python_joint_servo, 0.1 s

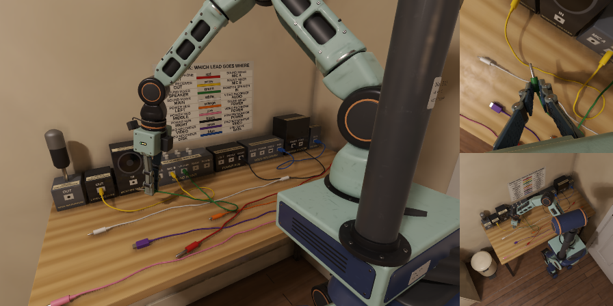R joints -16 39 30 104 -31 35 17, 441 345 86, 11 13 -99, 73 -69 -1, 14. Torso joints 316. Base. Camera -237 444 437, 82 -43 -36, -47 -88 -2
arm.servo_j([-0.278, 0.681, 0.531, 1.818, -0.535, 0.604, 0.291])
arm.gripper.move(0.014)
torso.move(0.316)
base.move(0.000, 0.000, 0.000)

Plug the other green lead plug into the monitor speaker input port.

arm.servo_j([-0.357, 0.694, 0.459, 1.757, -0.518, 0.623, 0.443])
arm.gripper.move(0.000)
